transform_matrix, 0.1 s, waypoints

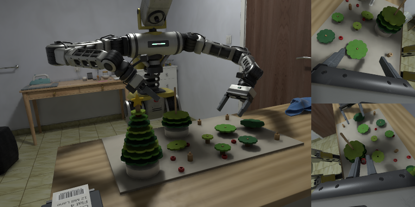R 436 -160 194, 11 70 -71, 99 -16 0, 19. L 472 161 95, 9 -70 -71, -99 -13 0, 104. Base. Camera 1219 -460 377, -91 34 -24, 37 93 -6
right matrix: 0.112 0.987 0.111 0.436 0.701 -0.158 0.696 -0.160 0.705 0.000 -0.709 0.194; gripper: 0.019
left matrix: 0.097 -0.991 0.094 0.472 -0.699 -0.135 -0.702 0.161 0.709 0.002 -0.705 0.095; gripper: 0.104
base: 0.000 0.000 0.000

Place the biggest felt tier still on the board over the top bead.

right matrix: 0.057 0.997 0.056 0.418 0.707 -0.080 0.702 -0.122 0.705 0.000 -0.710 0.222; gripper: 0.016
left matrix: 0.127 -0.984 0.124 0.492 -0.694 -0.178 -0.698 0.208 0.709 0.002 -0.705 0.085
